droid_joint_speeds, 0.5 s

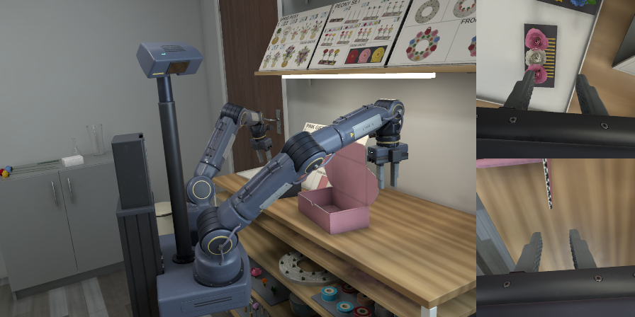R joints 3 45 32 41 -42 104 -80, 595 -225 181, 0 0 -100, 100 6 0, 35. L joints 6 33 -60 65 25 68 -34, 450 599 88, 19 9 -98, 45 -89 0, 52. Torso joints 359. Base. Camera -84 -1265 579, 20 95 -24, 97 -23 -8

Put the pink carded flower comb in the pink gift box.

[0.00, 0.00, 0.00, 0.00, 0.00, 0.00, 0.00, 0.69, 0.22, 0.08, 0.07, -0.20, 0.08, 0.10, -0.03, 0.53, 0.000, 0.000, 0.000, 0.000]
